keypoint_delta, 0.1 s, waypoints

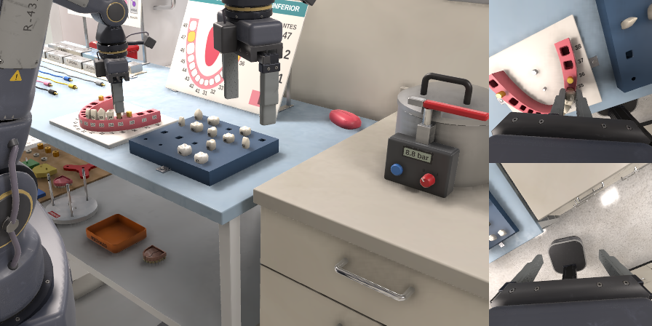R 4 258 761, 0 100 1, 42 1 -91, 110. L -302 440 1278, 0 100 0, 35 0 -94, 19. Base. Camera 511, 0 42 91, 100 1 0

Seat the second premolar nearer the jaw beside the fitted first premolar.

R500500500499500499501499500 L499513499494500518507500483 B500500500
